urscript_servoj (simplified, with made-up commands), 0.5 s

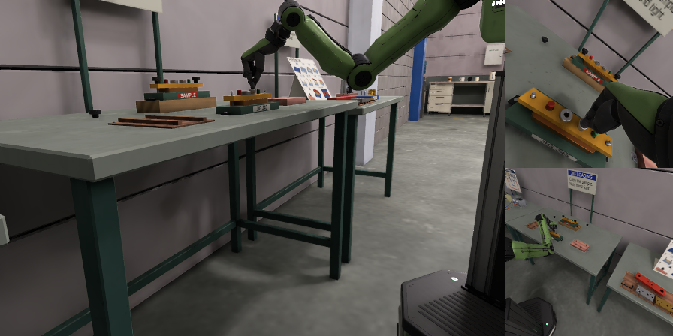R joints 34 33 95 -100 42, 576 -443 937, 5 -7 -100, 59 -80 8, 0, tips 8 49 121, 19 43 123, 6 44 68, -10 41 60. Torso joints 648. Base. Camera 1004 548 944, -38 -89 -24, -92 40 -2
servoj([0.5874, 0.5683, 1.6547, -1.7405, 0.7360])
rq_move(255)
set_thumb([0.008, 0.049, 0.121])
set_index([0.019, 0.043, 0.123])
set_middle([0.006, 0.044, 0.068])
set_ring([-0.010, 0.041, 0.060])
set_torso([0.648])
set_base([0.000, 0.000, 0.0000])

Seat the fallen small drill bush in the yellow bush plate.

servoj([0.5401, 0.5896, 1.7433, -1.6940, 0.7204])
set_thumb([0.015, 0.042, 0.124])
set_index([0.017, 0.051, 0.126])
set_middle([0.006, 0.044, 0.072])
set_ring([-0.010, 0.040, 0.064])
set_base([0.000, 0.000, -0.0004])
